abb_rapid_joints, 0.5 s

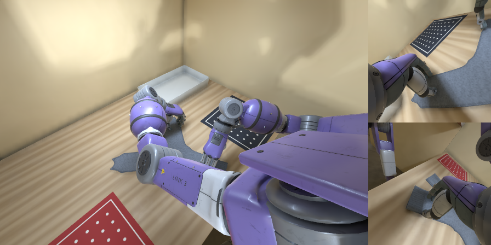R joints 62 10 -58 94 70 -89 -61, 345 91 24, 0 -1 -100, -59 81 -1, 35, tips 15 22 124, 21 72 125, 4 72 125, -12 72 122. L joints 72 24 -31 56 75 -83 -75, 576 166 24, 0 -1 -100, -11 99 -1, 35, tips 15 -22 124, 21 -71 125, 4 -72 126, -12 -72 122. Torso joints 440. Base. Camera 80 335 596, 63 -27 -72, -38 -93 2
T_ROB_R: MoveAbsJ [62.3,9.7,-57.6,93.8,69.9,-88.7,-61.2], vmax, fine, tool0;
T_ROB_R: g_MoveTo 35.1;
T_ROB_R: Set_thumb [15.1,21.9,124.5];
T_ROB_R: Set_index [20.9,72.0,125.4];
T_ROB_R: Set_middle [4.1,71.9,125.4];
T_ROB_R: Set_ring [-12.4,72.3,121.7];
T_ROB_L: MoveAbsJ [72.0,24.0,-31.4,56.3,74.7,-82.7,-75.0], vmax, fine, tool0;
T_ROB_L: g_MoveTo 34.8;
T_ROB_L: Set_thumb [15.1,-21.9,124.0];
T_ROB_L: Set_index [20.9,-71.4,125.2];
T_ROB_L: Set_middle [4.1,-72.1,125.5];
T_ROB_L: Set_ring [-12.4,-72.4,121.7];
Set_torso [440.3];
Set_base [0.0,0.0,0.0];

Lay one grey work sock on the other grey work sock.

T_ROB_R: MoveAbsJ [61.9,9.7,-57.8,93.2,69.6,-88.1,-61.8], vmax, fine, tool0;
T_ROB_R: g_MoveTo 27.5;
T_ROB_R: Set_thumb [15.1,26.9,124.4];
T_ROB_R: Set_index [20.9,67.0,125.4];
T_ROB_R: Set_middle [4.1,66.9,125.4];
T_ROB_R: Set_ring [-12.4,67.3,121.7];
T_ROB_L: MoveAbsJ [71.8,23.7,-31.5,55.5,74.5,-82.2,-75.7], vmax, fine, tool0;
T_ROB_L: g_MoveTo 28.8;
T_ROB_L: Set_thumb [15.1,-25.9,124.0];
T_ROB_L: Set_index [20.9,-67.4,125.1];
T_ROB_L: Set_middle [4.1,-67.1,125.5];
T_ROB_L: Set_ring [-12.4,-67.4,121.7];
